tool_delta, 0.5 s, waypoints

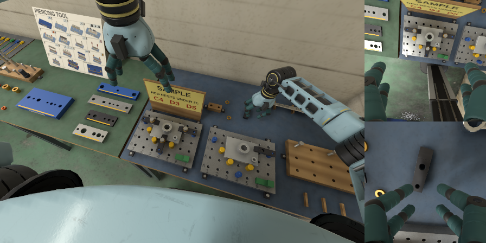R 341 596 383, -1 100 -1, 98 1 -19, 33, tips 18 -25 131, 19 25 131, -19 25 131, -19 -25 131. L -95 258 260, 0 100 0, 99 0 -15, 112, tips 19 66 131, 19 -66 131, -19 -66 131, -19 66 131. Base. Camera 654, 0 87 49, 100 0 0

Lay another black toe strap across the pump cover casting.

R535493523499502531499t500500500i500500500m500499500r500500500 L500499500500500500500 B500500500
